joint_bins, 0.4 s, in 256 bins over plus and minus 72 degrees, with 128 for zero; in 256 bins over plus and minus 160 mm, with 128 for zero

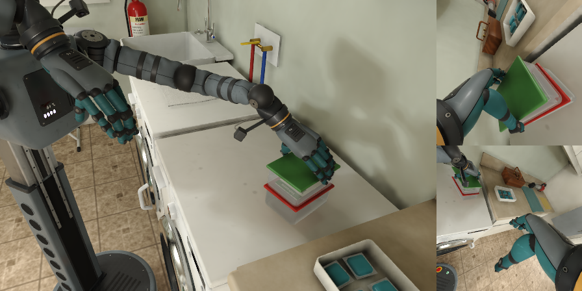R joints 124 43 -76 127 -84 101 -96, 347 -93 354, 0 0 -100, 100 0 0, 96, tips 15 -12 123, 21 106 124, 4 106 125, -13 107 122, -28 104 102. L joints 69 26 -56 55 43 -54 -13, 679 219 130, 26 35 -90, -86 50 -5, 96, tips 14 20 118, 21 -115 120, 4 -112 122, -13 -108 121, -28 -103 103. Torso joints 769. Camera 724 -445 646, -33 74 -58, 91 41 1

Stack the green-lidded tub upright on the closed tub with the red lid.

128 128 128 128 128 128 128 255 128 128 128 128 128 128 128 128 128 128 128 128 128 128 128 129 128 128 129 128 127 128 255 127 136 124 128 121 123 128 119 123 129 120 123 128 120 121 128
